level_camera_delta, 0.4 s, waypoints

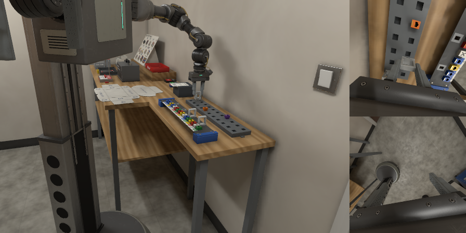R -160 32 310, 0 100 0, -24 0 -97, 110. L 147 384 1346, 0 100 0, -93 0 -37, 37. Base. Camera 479, 1 37 93, 100 -3 0

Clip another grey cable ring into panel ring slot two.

R500500499 L445500413500500500490 B500500500
